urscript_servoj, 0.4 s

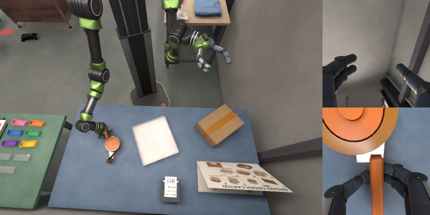R joints 37 19 58 31 -99 41, 493 -445 810, 15 -2 -99, 14 -99 4, 19, tips 0 -18 144, 12 19 145, -12 17 147. L joints -16 19 140 -59 -80 -72, 604 214 1453, 100 4 -1, -4 100 -2, 75, tips 0 47 145, 12 -45 147, -12 -45 147. Torso joints 749. Base. Camera 910 -116 1910, -40 12 -91, 33 94 -3
servoj([0.6407, 0.3351, 1.0048, 0.5446, -1.7320, 0.7088]) # right
rq_move(217) # right
set_thumb([0.000, -0.018, 0.144]) # right
set_index([0.012, 0.019, 0.145]) # right
set_middle([-0.012, 0.017, 0.147]) # right
servoj([-0.2747, 0.3325, 2.4518, -1.0324, -1.4026, -1.2500]) # left
rq_move(104) # left
set_thumb([0.000, 0.047, 0.145]) # left
set_index([0.012, -0.045, 0.147]) # left
set_middle([-0.012, -0.045, 0.147]) # left
set_torso([0.749])
set_base([0.000, 0.000, 0.0000])

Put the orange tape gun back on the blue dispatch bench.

servoj([0.6470, 0.3391, 1.0180, 0.5416, -1.7539, 0.7119]) # right
rq_move(174) # right
set_thumb([0.000, -0.032, 0.144]) # right
set_index([0.012, 0.030, 0.146]) # right
set_middle([-0.012, 0.031, 0.146]) # right
servoj([-0.2756, 0.3327, 2.4552, -1.0329, -1.4042, -1.2523]) # left
set_thumb([0.000, 0.046, 0.145]) # left
set_middle([-0.012, -0.046, 0.146]) # left
set_base([0.000, 0.000, -0.0001])
